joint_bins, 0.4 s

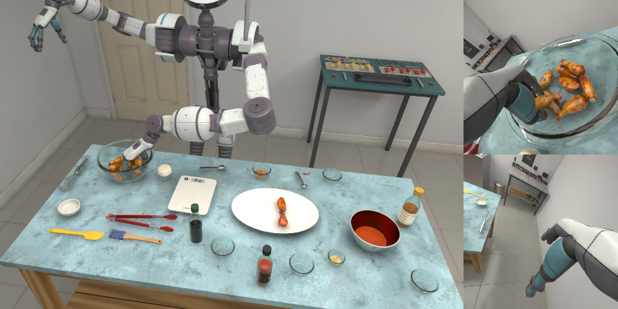R joints 111 131 -67 116 94 -86 5, 192 -740 448, 1 0 -100, 94 -34 1, 119, tips 21 -14 152, 30 130 154, 6 130 155. L joints 88 19 -104 110 38 -56 64, 541 -188 46, 3 0 -100, -72 70 -2, 31, tips 21 -32 153, 30 -84 154, 6 -84 154. Torso joints 560. Base. Camera 1605 468 1060, -78 -16 -61, -22 97 3

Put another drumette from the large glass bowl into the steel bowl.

128 128 127 128 128 128 128 255 128 128 128 128 128 128 128 128 128 138 129 132 135 140 123 127 35 128 128 128 128 128 128 128 128 128 129 128 128 128
